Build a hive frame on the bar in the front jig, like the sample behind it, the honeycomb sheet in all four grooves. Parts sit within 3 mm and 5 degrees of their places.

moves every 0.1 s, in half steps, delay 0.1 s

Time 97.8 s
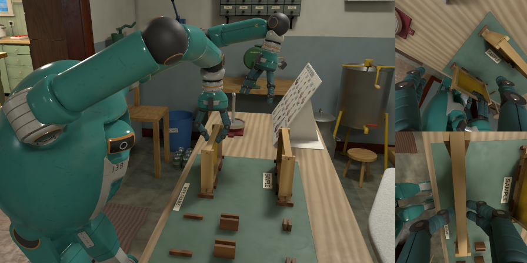C521 R511596496504600501598497483018t500481645i512517647m488517647e482517428 L549570531476596489542500409126t500575645i512426647m488426647e504532577

Rt500493500m500508500
hold
hold
R500496500t500497500i500504500m500504500
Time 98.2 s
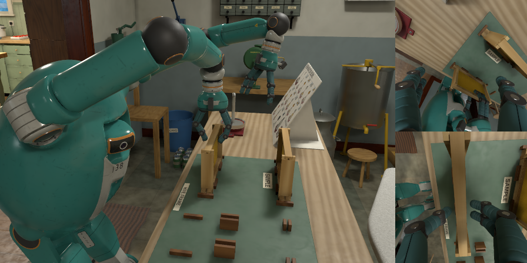C521 R511596496504600501598496483034t500474646i512525647m488525647e482517428 L549570531476596489542500409126t500575645i512426647m488426647e504532577

R500478500t500488500i500512500m500512500
R496454498t500496500i500503500m500503500
R485434488t500491500i500509500m500509500
R471422478t500486500i500514500m500514500
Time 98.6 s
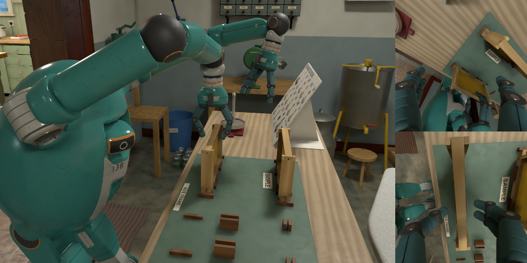C521 R511591496504600501598496483049t500466646i512532647m488532647e481515428 L549570531476596489542500409126t500575645i512426647m488426647e504532577

R454428465t500485500i500516500m500516500e464452459
R447440458e461454454
R453456464
R467468474498498501500
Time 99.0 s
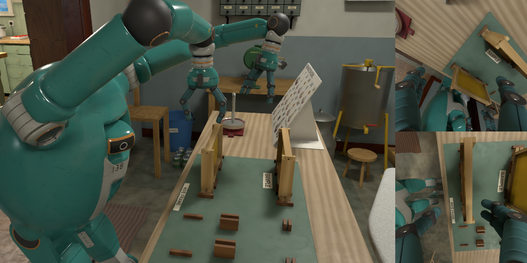C521 R502576489504600501598496482077t500453646i512546647m488546647e474505419 L549570531476596489542500409126t500575645i512426647m488426647e504533577

R482484488
R495496496
hold
hold
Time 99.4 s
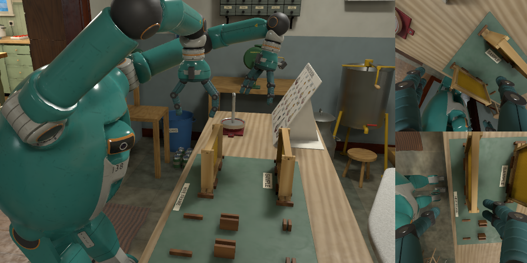C521 R498572485504600500599496483080t500451646i512548647m488548647e471503415 L549570531476596489542500409126t500575645i512426647m488426647e504533577

hold
hold
hold
hold
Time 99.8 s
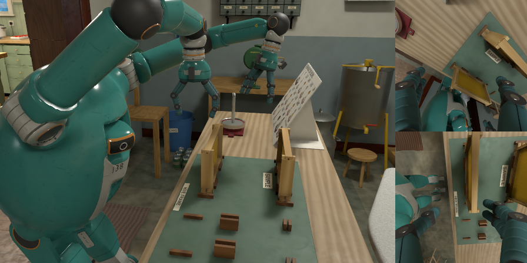C521 R498572485504600500599497483080t500451646i512548647m488548647e471503415 L549570531476596489542500409126t500575645i512426647m488426647e504533577

hold
hold
hold
hold
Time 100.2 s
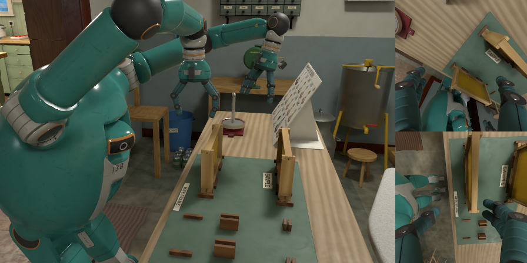C521 R498572485504600500599497483080t500451646i512548647m488548647e471503415 L549570531476596489542500409126t500575645i512426647m488426647e504533577

done
